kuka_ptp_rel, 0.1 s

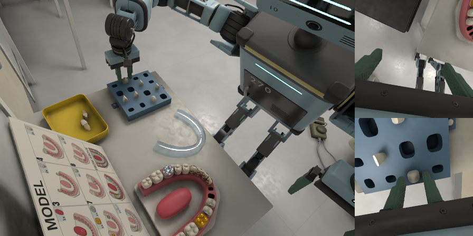R joints 146 75 -115 107 -84 88 -51, 459 -436 57, 0 -1 -100, 99 -14 0, 32. L joints 155 53 -100 106 -65 101 -126, 461 273 224, 0 0 -100, 0 -100 0, 110. Torso joints 356. Base. Camera 788 126 644, -48 -38 -79, -73 67 12

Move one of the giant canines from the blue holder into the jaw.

R: PTP_REL {A1 -0.45, A2 0.00, A3 -0.11, A4 0.11, A5 -0.27, A6 -0.51, A7 0.12}
